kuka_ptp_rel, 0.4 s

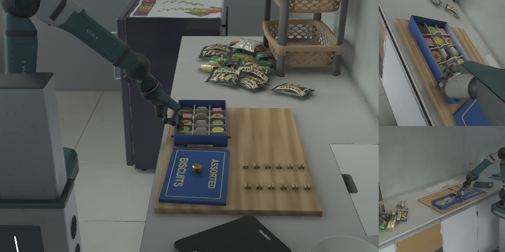R joints 66 -2 135 19 0, 230 -351 53, -7 14 -99, 40 -90 -16, 0, tips 33 78 95, 29 110 121, 5 41 64. Torso joints 535. Base. Camera -1228 -470 783, 90 3 -44, 2 -100 -1

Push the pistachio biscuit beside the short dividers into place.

PTP_REL {A1 0.72, A2 -0.45, A3 0.57, A4 -0.26, A5 0.11}
